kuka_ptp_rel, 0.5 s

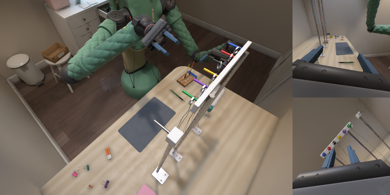R joints 80 61 -46 122 17 -69 -85, 788 -378 1276, 98 -14 15, -3 -82 -58, 38. L joints 42 15 -16 107 -86 72 -46, 774 1 978, 7 -100 -7, -98 -5 -21, 110. Torso joints 453. Camera 1077 -687 1590, -45 32 -83, 58 81 0

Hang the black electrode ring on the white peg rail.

END
